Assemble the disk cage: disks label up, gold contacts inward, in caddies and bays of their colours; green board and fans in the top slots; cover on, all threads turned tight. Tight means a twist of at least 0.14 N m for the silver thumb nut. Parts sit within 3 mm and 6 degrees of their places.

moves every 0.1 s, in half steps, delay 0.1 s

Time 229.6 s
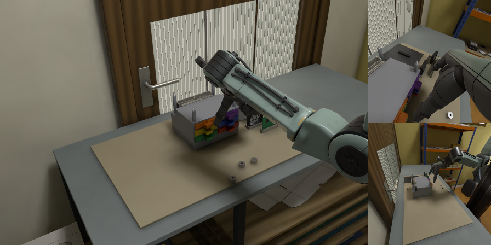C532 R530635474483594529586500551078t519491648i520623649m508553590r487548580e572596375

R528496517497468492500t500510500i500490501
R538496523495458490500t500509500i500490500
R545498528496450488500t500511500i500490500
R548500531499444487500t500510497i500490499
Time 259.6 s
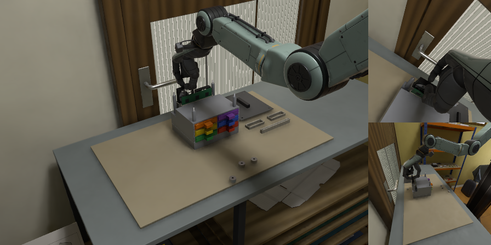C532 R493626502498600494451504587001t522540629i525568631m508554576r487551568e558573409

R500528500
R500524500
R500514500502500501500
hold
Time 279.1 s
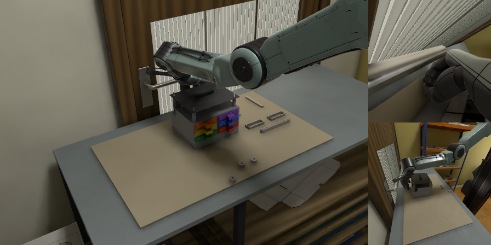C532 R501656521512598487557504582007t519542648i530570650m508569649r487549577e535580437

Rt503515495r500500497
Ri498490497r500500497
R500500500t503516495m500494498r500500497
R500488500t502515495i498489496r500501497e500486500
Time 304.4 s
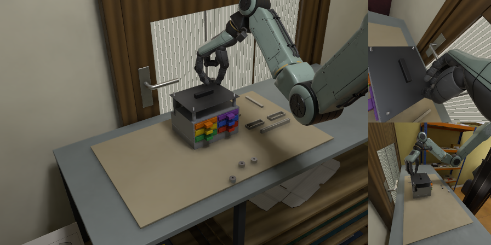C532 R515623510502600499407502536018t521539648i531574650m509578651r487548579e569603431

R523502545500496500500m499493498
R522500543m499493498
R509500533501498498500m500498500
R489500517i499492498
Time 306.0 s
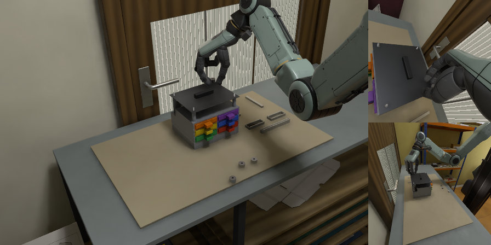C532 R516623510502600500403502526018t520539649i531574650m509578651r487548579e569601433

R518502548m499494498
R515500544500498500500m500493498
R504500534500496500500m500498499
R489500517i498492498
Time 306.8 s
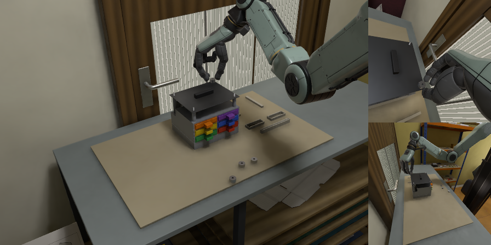C532 R514623518503600500402503521017t519538648i530573650m508574650r487548579e568594441

R488500470500496500500i500501500
R489500468498496499500t505504500
R497500464498496499500t506506500
R512498470500496500500t505507499
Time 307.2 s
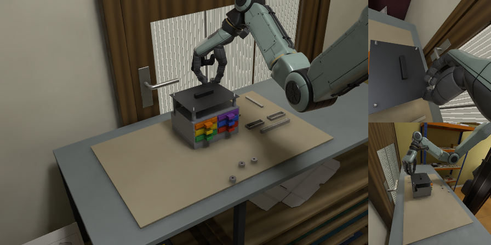C532 R512623511503600500402503518020t519535649i531574650m508574650r487548579e567598437

R524500492499496502500t501502499
R527500513t499500500
R521500529498496499500
R514500542501496498500
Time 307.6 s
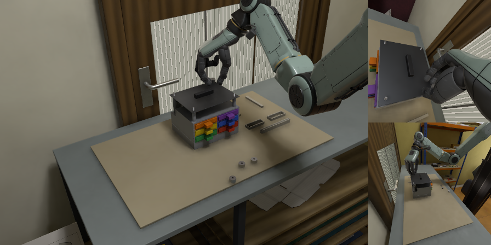C532 R516623510502600499401502515018t521539649i530574650m509579651r487548579e569599435

R511502549500498500500t499499500m499493497
R510500547500498500500m499492497
R502500535503498499500i499496499m500498499
R488500515500498500500i499493499
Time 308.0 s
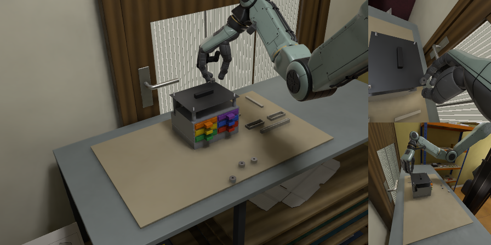C532 R518623519502600499401503512019t520538649i531579651m508573649r487548579e569593442

R479500492500496500500i499494499m500502501
R478500479i500499500
R486500471502496501500
R492500471500496500500
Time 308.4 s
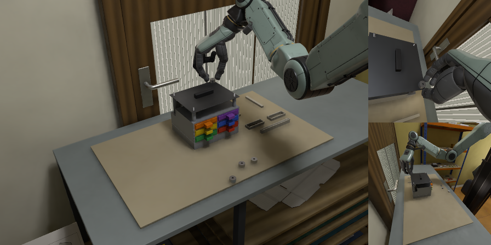C532 R514623517503600500401503510017t519537649i530573650m508574650r487548579e567592443

R494500470500496500500t501502500i500501500
R495500468500496500500t503504500
R501500468500496500500t504505499
R512500475500496500500t503505499
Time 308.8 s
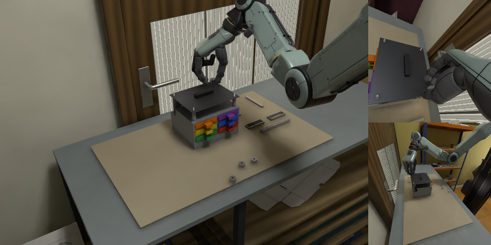C532 R513623511502600500400502507018t519537649i530574650m508574650r487548579e567596439

R520500493498496499500t500501500
R518500514498496499500t499499500
R511500526
R503500531500498500500
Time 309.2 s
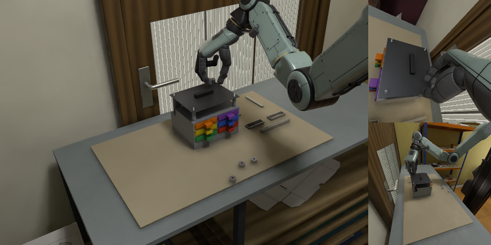C532 R516623510503600500400503503018t520539649i530574650m508577651r487548579e569597438

R497502525500496500500m500495498
R492500514m500494498
R492500505500498500500
R496498500m500499500
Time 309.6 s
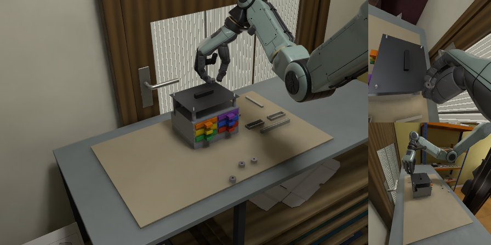C532 R515623515503600500400503501016t520538649i530574650m508573649r487548579e568594442

Rm500501500
hold
R501500503
R507500509
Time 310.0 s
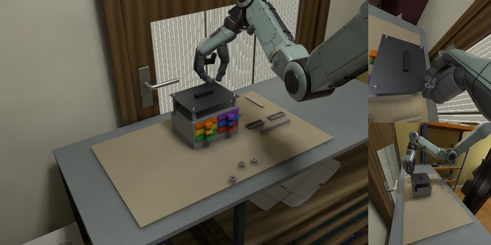C532 R515623515503600500400503501016t520538649i530574650m508574649r487548579e568593442

R511500515
R510500523
R507500531
R497500525i499495499
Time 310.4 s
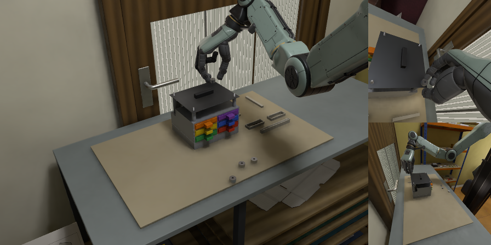C532 R516623518502600500400502501018t520538649i531578651m508574649r487548579e568591444

R487500510i499494499m500500501
R485500490i500498499
R486498475i501500500
R488500470i500501500
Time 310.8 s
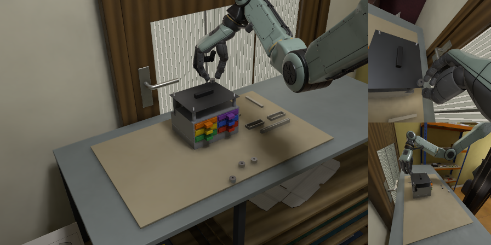C532 R514623519503600500400503501016t520538649i530573649m508574650r487548579e567589446

R493500469
R497500469
R498502465t505503500
R504500467t505505499
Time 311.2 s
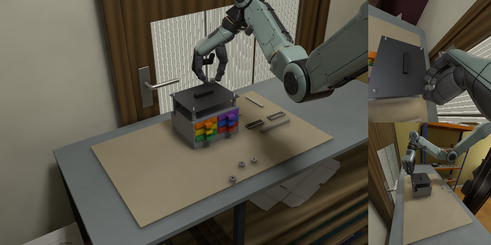C532 R514623513503600500400503501020t517534649i530574650m508574650r487548579e567594441

R512500475t504505499
R517500496t500501500
R518502515
R513500533
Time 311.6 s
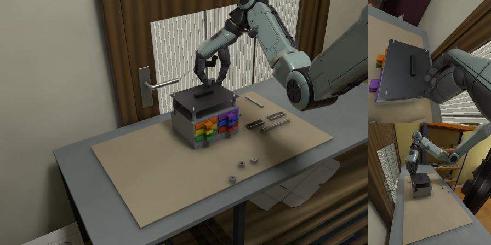C532 R516623509503600500400503501016t521539648i530574650m508574650r487548579e568597438

R505500543
R505500549m499496498
R504500545m499496498
R497500531
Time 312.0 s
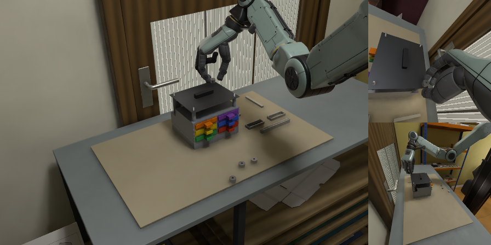C532 R516623518502600499400502500019t520538649i531578651m508574650r487548579e568592444

R489500511m500501500
R485500490i500498500m500501500
R483498476
R487500472
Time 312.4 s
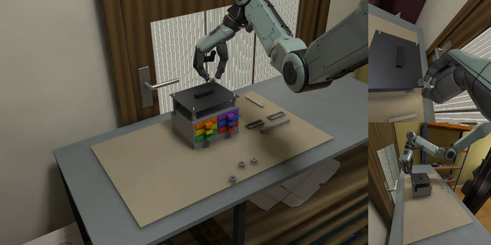C532 R514623519503600500400503501017t520538649i530574650m508575650r487548579e567589446

R494500472i500501500
R497500469
R498502465
R504500467t505505499
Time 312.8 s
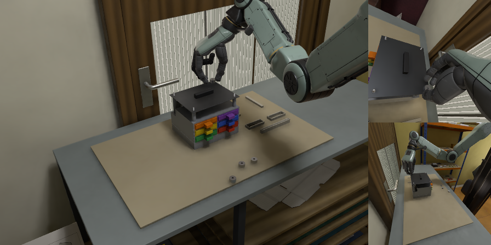C532 R514623513503600500400503501021t517534649i531574650m508575649r487548579e567594441

R512500475t503505499
R517500494t501501499
R518502514t499500500
R511500526t499499500
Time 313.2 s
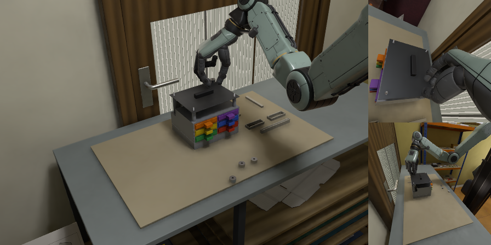C532 R516623509503600500400503501016t521539648i531575650m508575650r487548579e568597438

R502500529
R495502524m500495499
R492500516
R493500506
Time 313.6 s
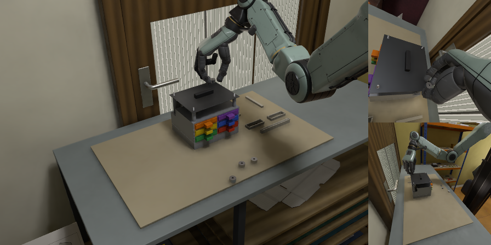C532 R516623514503600500400503501017t520538648i531575650m508575650r487548579e568594441

R496498500m500500501
Rm500501500
hold
R501500503
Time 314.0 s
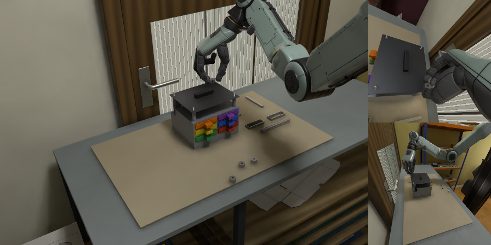C532 R515623514503600500400503501017t520538648i531575650m508574650r487548579e568593442

R507500509
R511500515
R510500523
R507500531i500497499
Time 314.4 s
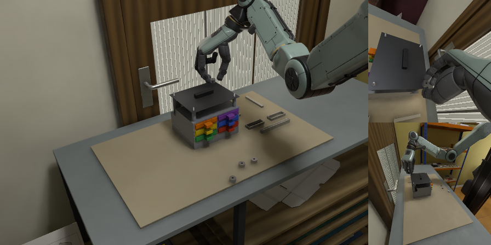C532 R516623517502600500400502501019t520538648i531577651m508574650r487548579e568592443

R498500523
R488500508i499494499
R485500490i500498500
R485498477i500500501
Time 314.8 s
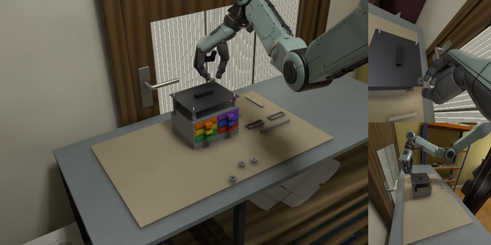C532 R515623520503600500400503501016t520538648i531573650m508574650r487548579e567589446

R488500470i500501500
R493500469
R497500469
R498502465t505503500
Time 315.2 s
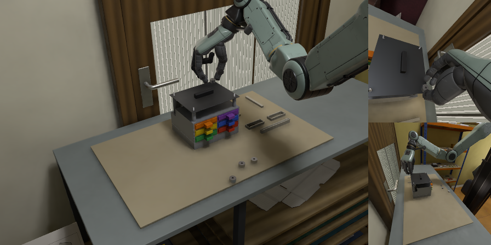C532 R513623515503600501400503501020t515534649i531574650m508574650r487548579e567593442

R504502467t506505500
R512500475
R517500496t500501500
R518502514
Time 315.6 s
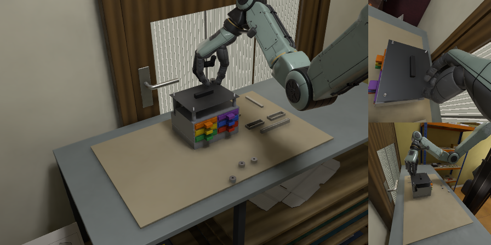C532 R515623508503600500400503501016t521539649i531574650m508574650r487548579e568597438

R511500526
R504500529
R495500524m500496499
R491498513m500495499
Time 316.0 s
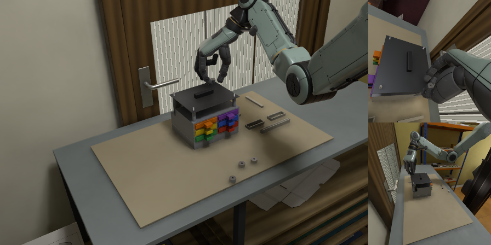C532 R516623513502600500400502501018t520538649i531574650m508577650r487548579e568595441

R492500503
hold
Rm500501500
Rt499500500
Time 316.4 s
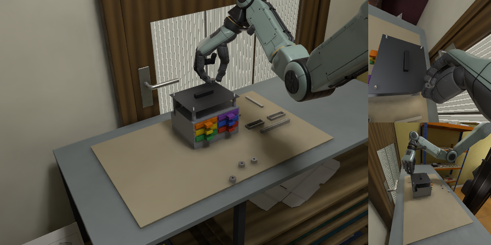C532 R515623514503600500400503501016t520538649i531574650m509573650r487548579e568593442

R501500503
R507500509
R512498518
R511498526
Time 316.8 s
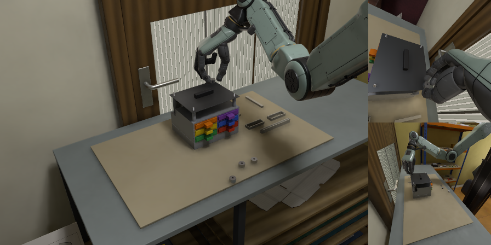C532 R516623516503600500400503501017t519538649i531575650m509575650r487548579e568593442

R507500531
R498502523i499495499
R488500508i499495499
R483500489i500498500
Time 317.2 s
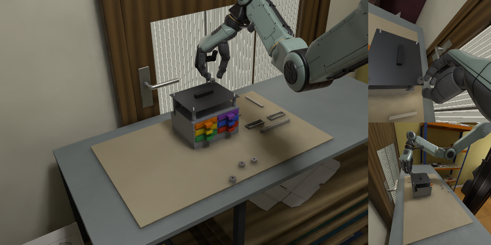C532 R516623521503600500400503501017t519538649i531574650m509575650r487548579e568589446

R483498476i500501500
R488500470
R494500470i500501500
R497500469t503501500
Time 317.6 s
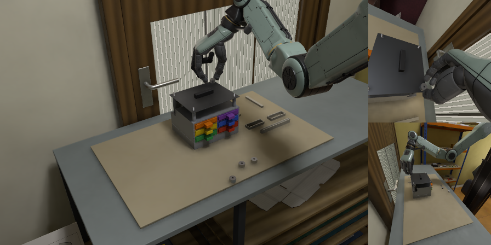C532 R513623516503600501400503501019t515536649i530574650m509575650r487548579e567591444

R498502465t507502500
R505502465t509505499
R513500473t505506499
R517500494t500502500
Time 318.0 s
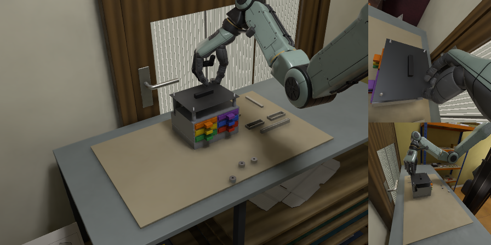C532 R514623509503600500400503501017t521538649i530574650m509575650r487548579e567596439

R518502514t498500500
R511500526t498499500
R502500529
R494500526m499495499
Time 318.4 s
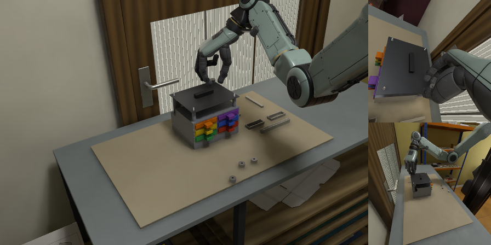C532 R516623512502600500400502500019t520539649i530574650m509579651r487548579e569596439

R490500515
Rm499496499
Rm500499500
Rm500501500
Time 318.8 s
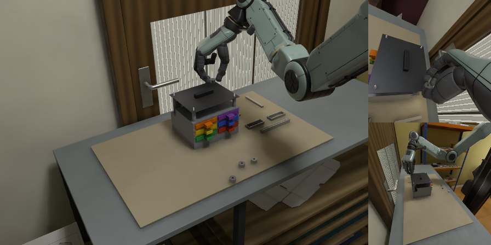C532 R515623515503600500400503501016t520539648i530574650m508573650r487548579e568593442

hold
R499500502
R505500508
R513500516
